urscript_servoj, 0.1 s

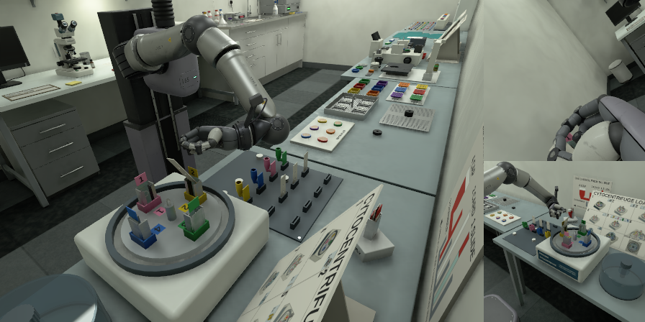R joints 111 -5 -13 65 -52 -107 -131, 472 -361 232, -2 -100 1, -100 2 -7, 0, tips 15 33 91, 16 42 92, 5 37 59, -9 34 53. Torso joints 722. Base. Camera 853 -673 489, -52 67 -52, 81 59 -5
servoj([1.9356, -0.0857, -0.2309, 1.1392, -0.9117, -1.8589, -2.2899])
rq_move(255)
set_thumb([0.015, 0.033, 0.091])
set_index([0.016, 0.042, 0.092])
set_middle([0.005, 0.037, 0.059])
set_ring([-0.009, 0.034, 0.053])
set_torso([0.722])
set_base([0.000, 0.000, 0.0000])

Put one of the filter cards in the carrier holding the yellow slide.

set_thumb([0.015, 0.027, 0.097])
set_index([0.014, 0.054, 0.101])
set_ring([-0.009, 0.034, 0.052])
